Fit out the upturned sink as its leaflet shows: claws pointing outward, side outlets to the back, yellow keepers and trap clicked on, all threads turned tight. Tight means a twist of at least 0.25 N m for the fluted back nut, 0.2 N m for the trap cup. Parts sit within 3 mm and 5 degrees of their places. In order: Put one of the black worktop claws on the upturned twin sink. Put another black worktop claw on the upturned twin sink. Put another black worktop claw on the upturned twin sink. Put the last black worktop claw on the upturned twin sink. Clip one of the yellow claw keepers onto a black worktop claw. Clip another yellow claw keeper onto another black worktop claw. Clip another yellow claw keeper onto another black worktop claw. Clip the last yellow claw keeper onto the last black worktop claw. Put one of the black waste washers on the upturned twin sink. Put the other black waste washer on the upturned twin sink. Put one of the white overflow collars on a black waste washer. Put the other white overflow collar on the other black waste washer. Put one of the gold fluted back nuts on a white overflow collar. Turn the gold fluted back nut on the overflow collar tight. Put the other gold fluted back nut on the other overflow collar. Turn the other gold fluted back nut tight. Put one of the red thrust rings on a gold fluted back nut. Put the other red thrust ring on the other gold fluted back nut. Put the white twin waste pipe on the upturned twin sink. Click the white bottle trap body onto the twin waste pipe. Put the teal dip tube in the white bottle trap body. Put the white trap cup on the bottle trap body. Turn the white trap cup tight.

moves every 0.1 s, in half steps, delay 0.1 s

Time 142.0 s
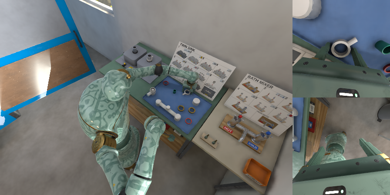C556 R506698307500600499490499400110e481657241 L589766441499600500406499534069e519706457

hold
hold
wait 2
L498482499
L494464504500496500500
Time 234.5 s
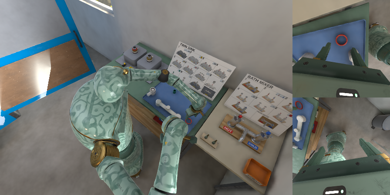C556 R523675296500600499501499400110e499636230 L580748369500600500406500465065e525679413

L496570498
L498562499499500497500
L498544499
L497528501
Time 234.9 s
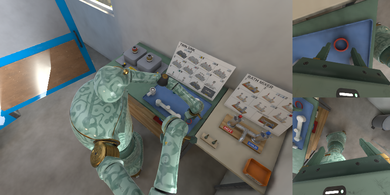C556 R523675296500600499501499400110e499636230 L580761369500600500406500465065e524686410

L500514500
L500508500
L500502500
hold
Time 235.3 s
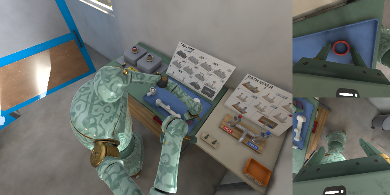C556 R523675296500600499501499400110e499636230 L580766369500600500406500465065e524688409

L498500499500500500478
hold
hold
hold
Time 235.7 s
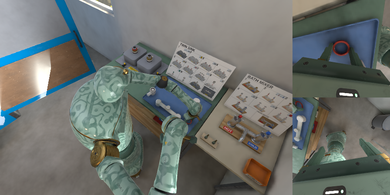C556 R523675296500600499501499400110e499636230 L580766369500600500406500465051e524688409

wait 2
L496468509
L488436521
L474420547e499446583
L459420576
